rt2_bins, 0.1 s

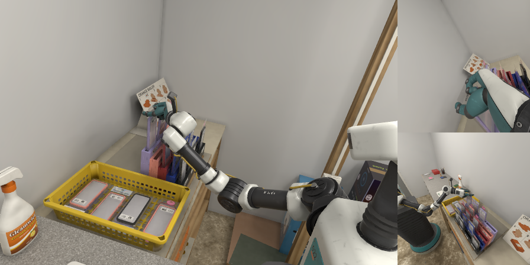R 628 -568 1214, 93 -16 -32, -12 -98 13, 39, tips 15 20 124, 21 42 63, 3 106 125, -10 38 59, -21 38 54. Base. Camera 316 398 1650, 9 -89 -45, -98 -17 13

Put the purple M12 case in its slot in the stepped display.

0 126 128 126 128 128 128 191 128 128 128 128 128 128 128 128 128 128 128 128 128 128 128 128 128 128
